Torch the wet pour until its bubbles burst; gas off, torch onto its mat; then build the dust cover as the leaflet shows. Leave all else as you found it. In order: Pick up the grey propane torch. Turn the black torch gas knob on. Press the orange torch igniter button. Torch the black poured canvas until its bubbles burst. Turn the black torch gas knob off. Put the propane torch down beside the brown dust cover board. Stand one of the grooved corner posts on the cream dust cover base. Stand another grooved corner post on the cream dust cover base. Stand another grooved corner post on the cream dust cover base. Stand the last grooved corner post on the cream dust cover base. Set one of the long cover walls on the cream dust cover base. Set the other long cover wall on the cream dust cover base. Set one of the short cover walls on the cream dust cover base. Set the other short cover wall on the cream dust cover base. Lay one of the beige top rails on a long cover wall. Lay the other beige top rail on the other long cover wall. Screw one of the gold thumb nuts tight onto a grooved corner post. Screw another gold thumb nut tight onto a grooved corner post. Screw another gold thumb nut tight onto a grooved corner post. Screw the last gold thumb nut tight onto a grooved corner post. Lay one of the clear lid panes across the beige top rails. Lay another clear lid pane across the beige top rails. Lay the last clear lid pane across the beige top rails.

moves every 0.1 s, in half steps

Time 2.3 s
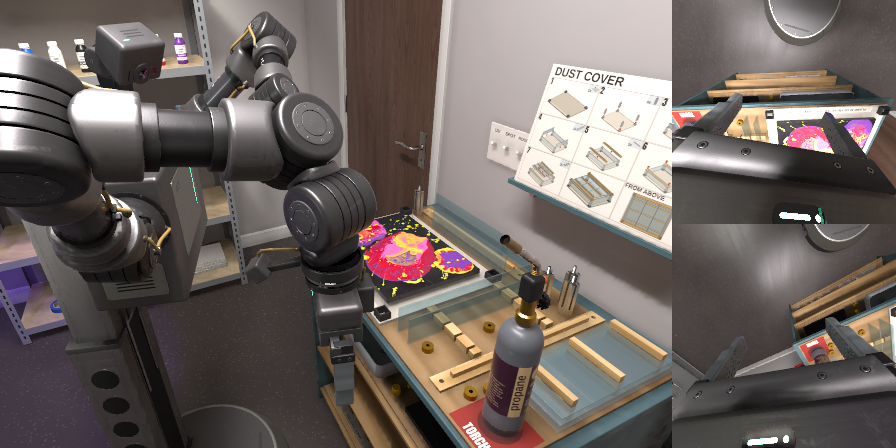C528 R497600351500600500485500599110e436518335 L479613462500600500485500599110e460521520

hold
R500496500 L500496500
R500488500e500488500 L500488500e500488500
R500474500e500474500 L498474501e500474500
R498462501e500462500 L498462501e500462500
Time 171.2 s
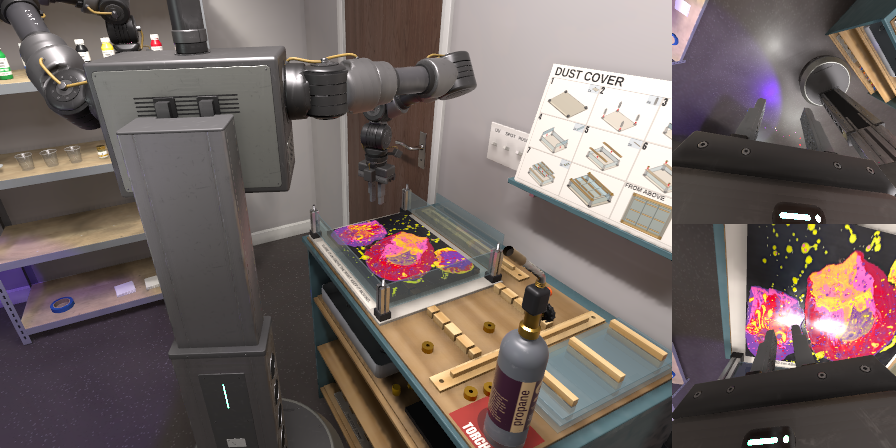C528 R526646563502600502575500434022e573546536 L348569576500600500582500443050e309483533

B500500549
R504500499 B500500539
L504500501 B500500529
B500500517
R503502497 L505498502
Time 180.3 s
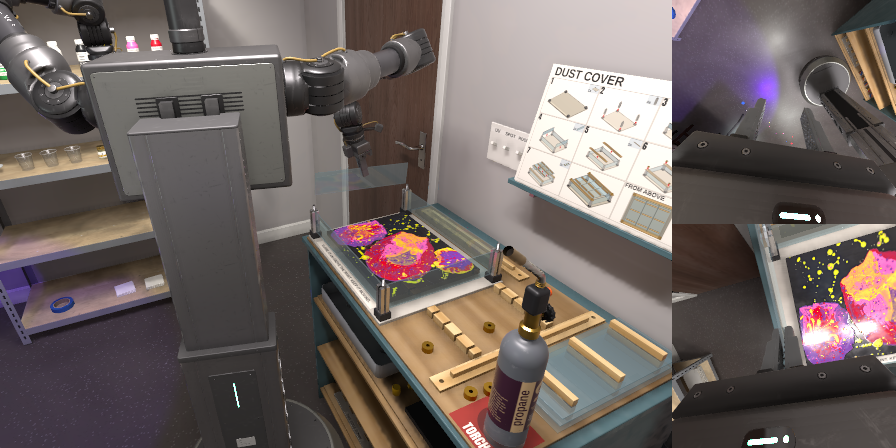C528 R520633588525596511540500409004e551535566 L337569566500600500588500453050e301483517

R499522503
R501528502
R502528499
R502520499
R502514499
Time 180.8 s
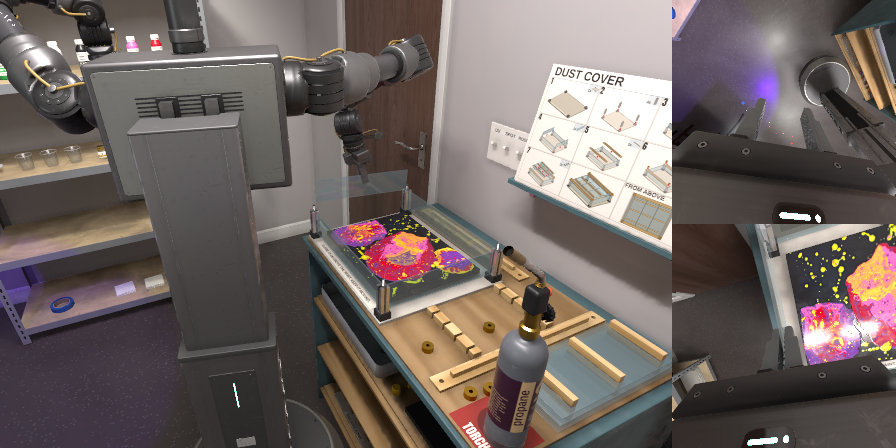C528 R520640589525596511540500409004e550539567 L337569566500600500588500453050e301483517

R503510501501498497500
R500512500502500495500
R497514499504500492500
R495514498504500492500
R496512499502500493500
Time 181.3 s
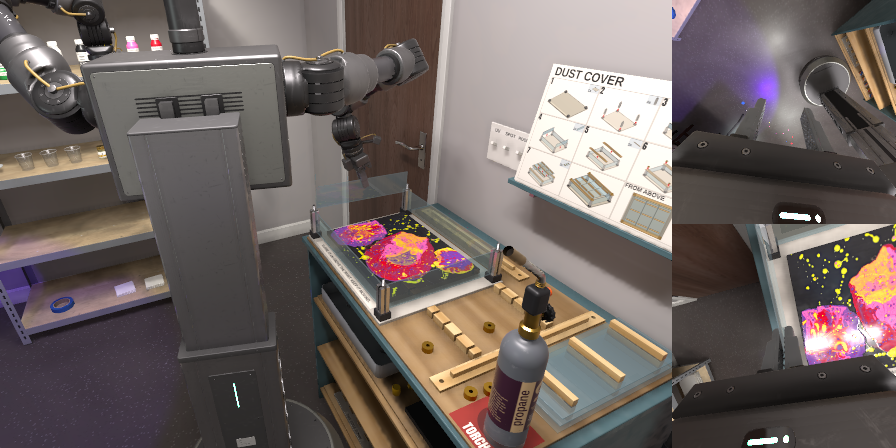C528 R520644589529595513541500409004e547542569 L337569566500600500588500453050e301483517

R497510499501500496500
R499506498501500497500
R499502498
hold
hold
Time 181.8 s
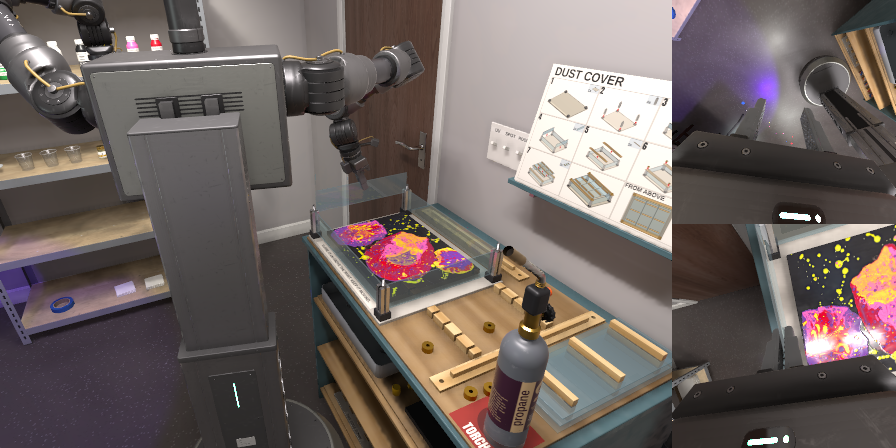C528 R520645589531594514541500409004e545543571 L337569566500600500588500453050e301483517

R499504498
R499514498
R500530500
R500544500e487526506
R500552500e484530508
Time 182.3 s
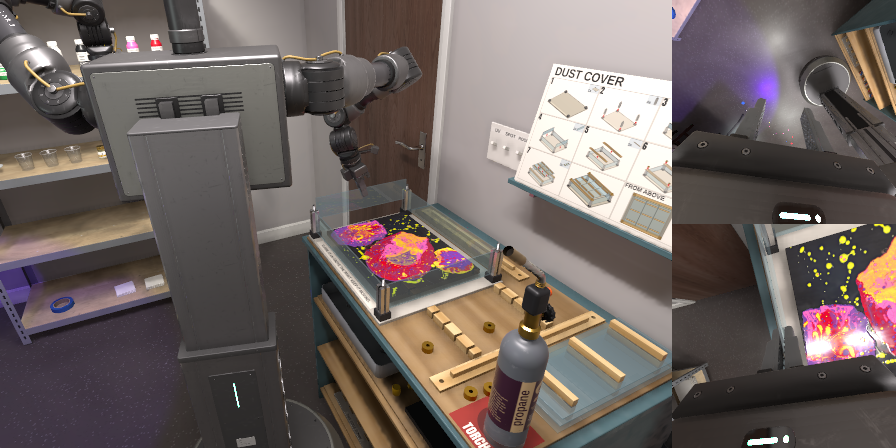C528 R520653588531594514541500409004e544547572 L337569566500600500588500453050e301483517

R498552501
R497542499
R499530498e499530496
R499518498e504526492
R499508498500500500518e506516494
